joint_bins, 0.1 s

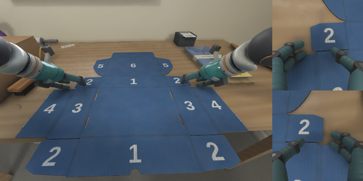R joints 52 61 -67 104 -147 47 -21, 533 -224 776, 58 16 -80, 11 -99 -12, 52, tips 0 -36 146, 12 35 147, -12 33 146. L joints 49 64 -64 107 -146 47 -22, 519 242 777, 57 -16 -80, -9 -99 13, 53, tips 0 36 145, 12 -35 146, -12 -33 146. Torso joints 477. Base. Head 0 42. Camera 191 0 1037, 74 0 -67, 0 -100 0

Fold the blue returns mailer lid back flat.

125 130 129 134 124 130 131 113 128 128 128 128 128 128 128 129 128 125 130 129 134 124 130 131 114 128 128 128 128 128 128 128 127 128 128 128 128 128 128 128
